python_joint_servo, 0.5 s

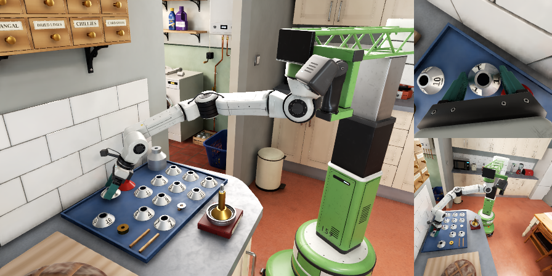R joints 61 83 -108 56 -95 39 16, 968 -337 42, 53 -15 -84, -27 -96 0, 73. Torso joints 503. Base. Camera 1120 692 689, -46 -79 -40, -87 50 1
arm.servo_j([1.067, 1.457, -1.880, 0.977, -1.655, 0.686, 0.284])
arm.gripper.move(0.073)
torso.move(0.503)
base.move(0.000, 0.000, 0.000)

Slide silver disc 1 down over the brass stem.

arm.servo_j([1.159, 1.693, -1.938, 1.486, -1.887, 0.812, 0.932])
arm.gripper.move(0.067)
